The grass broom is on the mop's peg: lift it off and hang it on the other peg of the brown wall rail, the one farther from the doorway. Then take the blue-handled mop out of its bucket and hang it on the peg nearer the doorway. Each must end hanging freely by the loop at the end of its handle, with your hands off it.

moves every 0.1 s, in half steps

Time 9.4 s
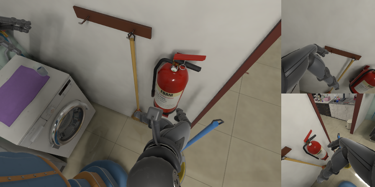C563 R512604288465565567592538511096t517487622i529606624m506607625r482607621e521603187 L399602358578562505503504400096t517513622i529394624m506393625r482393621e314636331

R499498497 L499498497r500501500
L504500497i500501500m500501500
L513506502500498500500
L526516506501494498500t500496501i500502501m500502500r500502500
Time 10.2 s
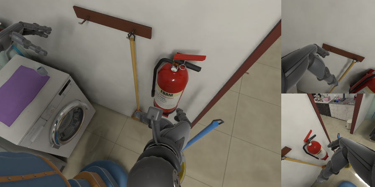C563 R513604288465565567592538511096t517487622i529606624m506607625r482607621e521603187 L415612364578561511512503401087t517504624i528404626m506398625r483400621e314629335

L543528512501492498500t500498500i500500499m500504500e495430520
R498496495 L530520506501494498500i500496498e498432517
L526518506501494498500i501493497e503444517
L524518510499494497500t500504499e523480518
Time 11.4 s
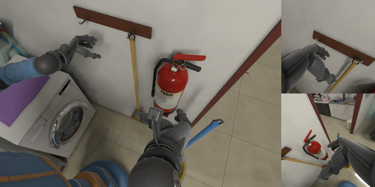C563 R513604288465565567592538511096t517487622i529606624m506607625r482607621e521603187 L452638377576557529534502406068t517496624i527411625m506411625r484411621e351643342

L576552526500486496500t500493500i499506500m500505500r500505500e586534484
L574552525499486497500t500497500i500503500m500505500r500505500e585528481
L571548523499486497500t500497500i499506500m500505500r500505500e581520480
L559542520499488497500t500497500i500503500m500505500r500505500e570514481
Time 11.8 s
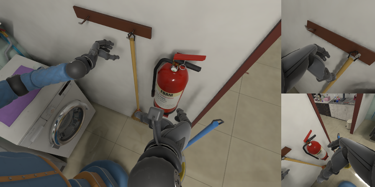C563 R513604288465565567592538511096t517487622i529606624m506607625r482607621e521603187 L469650383574556537544501410058t517491624i527416625m506417625r484417621e369649338

L546532516501490498500i500504500m500505500r500505500e555508482
L528522511501494498500t500497500i500504500
L515510505501496498500t500497500
L504504502t500497500i500503500
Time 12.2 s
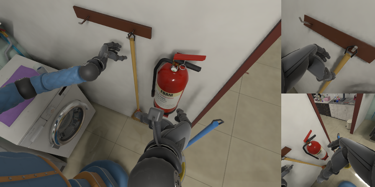C563 R513604288465565567592538511096t517487622i529606624m506607625r482607621e521603187 L476654385573555540548501412050t517487624i527420625m506421625r485421621e378650335

R496498498 Lt500494499i500504499m500503499
Lt500488498i499508499m500504499
L498498499t500499500i500500499m500500499
Li500498500m500498500
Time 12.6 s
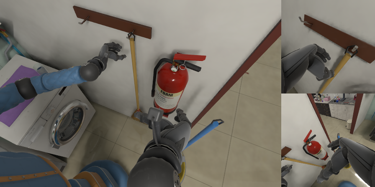C563 R513604288465565567592538511096t517487622i529606624m506607625r482607621e521603187 L476654386573555540548501412038t517479623i526426624m506424624r485421621e378650335

L500498500
L507502504
L516508508t500496500i500503501m500503501r500504500
L526516515t500495500i500504500m500504500r500505500
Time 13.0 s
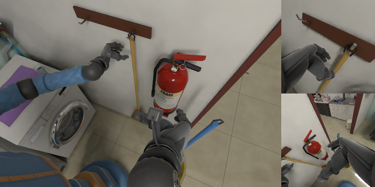C563 R513604288465565567592538511096t517487622i529606624m506607625r482607621e521603187 L478656387573555540548501412045t517483624i526423625m506422624r485422621e380650334

L532520520t500495500i500505500m500505500r500505500
L535520519t500496500i500505500m500505500r500505500
L531518518t500494499i500504500m500501500
L522514513t499500500i500501500r500501500
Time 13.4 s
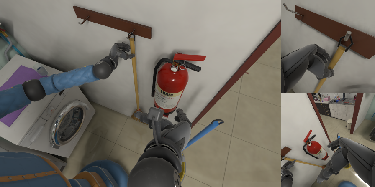C563 R513604288464565567592538511096t517487622i529606624m506607625r482607621e521603187 L486661392573555540548501412031t517476623i526429625m506428624r485429621e388649332

L514508507t500495499i500503499m500502499r500501500
L505502503t501487497i499509498m500506499
Lt500501500i500500501m500502500
Li500497501
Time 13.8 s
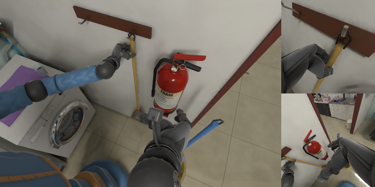C563 R513604288464565567592538511096t517487622i529606624m506607625r482607621e521603187 L488662393573555540548501412024t517472623i525433625m506431624r485429621e390648331

Lt499505501i500497501m500502501r500504500
Lt500502501m500504501r500505500
Lt500501500r500505500
Lm500505500r500505500
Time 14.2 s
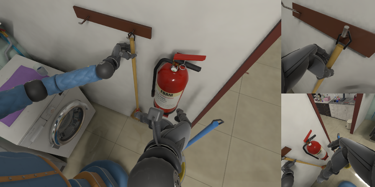C563 R513604288465565567592538511096t517487622i529606624m506607625r482607621e521603187 L488662393573555540548501412028t517476624i526431625m506434625r486434621e390648331

Lm500506500r500505500
Lm500506500r500505500
Lt501490498i499506498m500503498
Lt502474493i499515496m500506497
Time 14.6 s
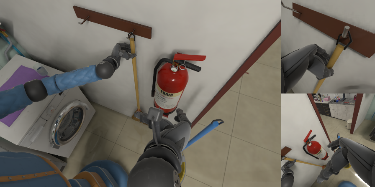C563 R513604288465565567592538511096t517487622i529606624m506607625r482607621e521603187 L488662393573555540548501412020t517473623i525434624m506439624r486439621e390648331

Lt504462484i498522492m500509494
Lt504465484i499518493m500510495
Lt505465484i498521492m500513494r500502500
Lt505467485
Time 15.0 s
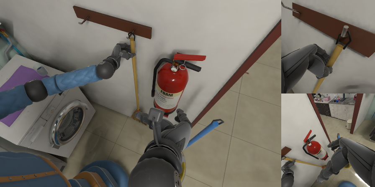C563 R513604288464565567592538511096t517487622i529606624m506607625r482607621e521603187 L488662393573555540548501412014t516468622i525437624m506438624r486441621e390648331

hold
Lt506467484m500514494
hold
hold
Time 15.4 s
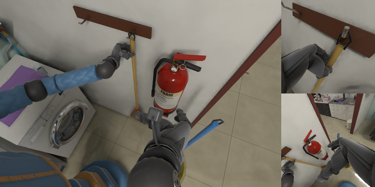C563 R513604288465565567592538511096t517487622i529606624m506607625r482607621e521603187 L488662393573555540548501412014t516468622i525437624m506438624r486442621e390648331

hold
hold
L496496498
L495494497
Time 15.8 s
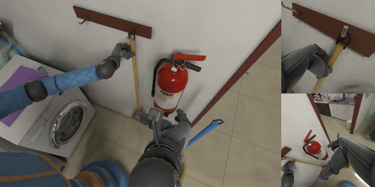C563 R513604288464565567592538511096t517487622i529606624m506607625r482607621e521603187 L488662393573556540548501412014t516468622i525437624m506438624r486442621e390648331

hold
hold
hold
L496486494e502490505
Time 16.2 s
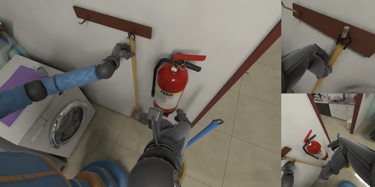C563 R513604288464565567592538511096t517487622i529606624m506607625r482607621e521603187 L488662393573556540548501412014t516468622i525437624m506438624r486442621e390648331

L495476488
L492474480
L487480472
L483480467t508467484i498522490
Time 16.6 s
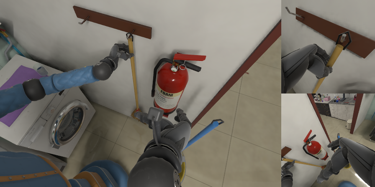C563 R513604288464565567592538511096t517487622i529606624m506607625r482607621e521603187 L486658388573556540548501412014t515468622i525437624m506438624r486442621e388648332

L482478464
L484480465
L484480468
L484486468
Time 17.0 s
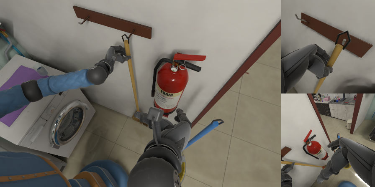C563 R513604288464565567592538511096t517487622i529606624m506607625r482607621e521603187 L483654381573555540548501412014t517468622i525437624m506438624r486442621e385650332

L484492465e491506500
L481492466e488504503
L475492470
L464494478
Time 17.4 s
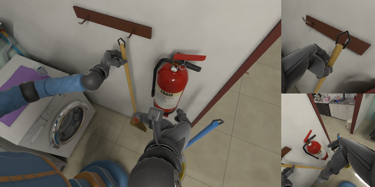C563 R513604288464565567592538511096t517487622i529606624m506607625r482607621e521603187 L479654375573555540548501412014t517468622i525437624m506439624r486442621e382652332

L452496488
L446494505
L441496520
L437496529e440492518
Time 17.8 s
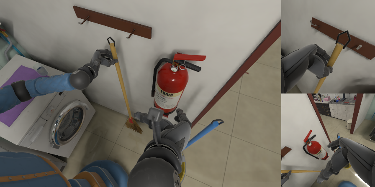C563 R513604288464565567592538512096t517487622i529606624m506607625r482607621e521603187 L468654376573556540548500412014t517468622i525437624m506439624r486442621e371654334

L432496534e436488518
L431496536e433486514
L431496536e434484512
L433494536e435482510
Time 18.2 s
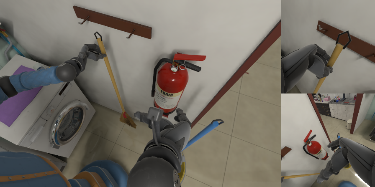C563 R512604288464565567592538511096t517487622i529606624m506607625r482607621e521603187 L452654386573555540548501412014t517468622i525437624m506439624r486442621e356651338

L435496533e438480508
L438496532e442478505
L441496529e445476504
L445494526e450474502
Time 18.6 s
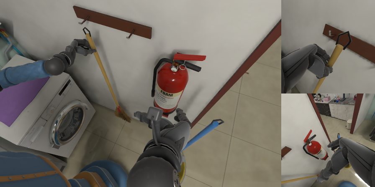C563 R512604288464565567592538511096t517487622i529606624m506607625r482607621e521603187 L440654393573555540548501412014t517468622i525437624m506438624r486442621e342646339

L447494526e453474501
L450494525e457474501
L456496523e462476499
L463496517e471478499
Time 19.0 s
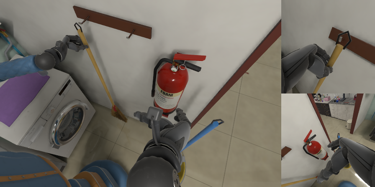C563 R512604288465565567592538511096t517487622i529606624m506607625r482607621e521603187 L429654400573555540548501412014t517468622i525437624m506439624r486442621e331640339

L472496511
L485494504
L494494499m500512495
hold
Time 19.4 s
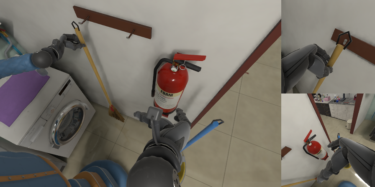C563 R512604288465565567592538511096t517487622i529606624m506607625r482607621e521603187 L426654401573556540548500412014t517468622i525437624m506439624r486442621e328637339

hold
hold
L498494495499500497500
L499494493
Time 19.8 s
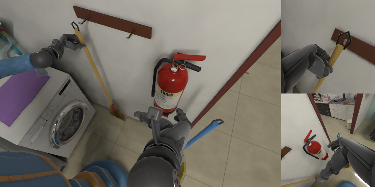C563 R512604288465565567592538511096t517487622i529606624m506607625r482607621e521603187 L426654401573555540548500412014t517468622i525437624m506438624r486442621e328637339

hold
L500494496
hold
hold
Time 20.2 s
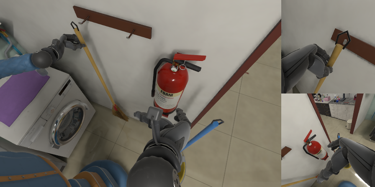C563 R512604288465565567592538511096t517487622i529606624m506607625r482607621e521603187 L426654401573555540548500412014t517468622i525437624m506439624r486442621e328637339

L505496504
L510498512502498501500
L510500516501496503500
L511500519
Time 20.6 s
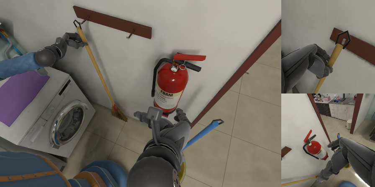C563 R512604288465565567592538511096t517487622i529606624m506607625r482607621e521603187 L428654404572556541549500413014t517468622i525437624m506439624r486442621e331639339

L510502516500496500500
L509504513
L507506512502498501500
L505504512502498501500
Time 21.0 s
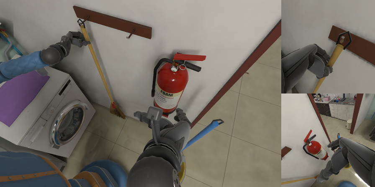C563 R512604288465565567592538511096t517487622i529606624m506607625r482607621e521603187 L430656408571556542551501414014t517468622i525437624m506439624r486442621e336641340

L505504512
L505504513500496500500
L505504513
L506502514
